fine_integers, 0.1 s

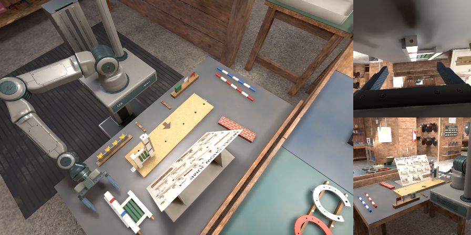R 502 -405 825, 87 1 -50, -2 100 0, 110. Base. Camera 813 -242 1686, -36 34 -87, 73 69 -3
50201,-40510,82492,-185,20912,85,11000,0,0,0

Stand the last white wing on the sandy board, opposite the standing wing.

50786,-40586,81706,-139,20923,58,7260,12,0,1
